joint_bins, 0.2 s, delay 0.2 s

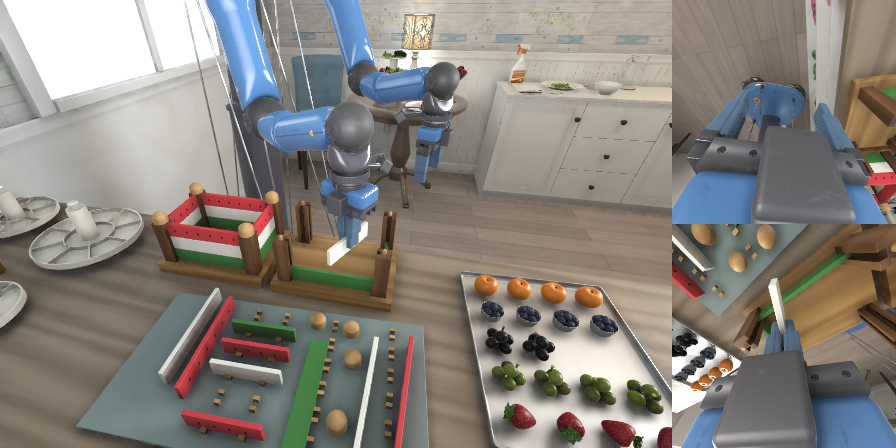R joints 20 16 92 0 -108 75, 506 -370 151, 1 0 -100, -100 9 -1, 7. L joints -27 26 80 0 -106 27, 532 -14 164, 0 0 -100, 0 -100 0, 94. Torso joints 804. Base. Camera 768 -806 539, -46 68 -57, 83 55 -1

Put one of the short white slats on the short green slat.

119 132 128 130 124 109 0 128 128 128 128 128 128 255 128 128 128 128
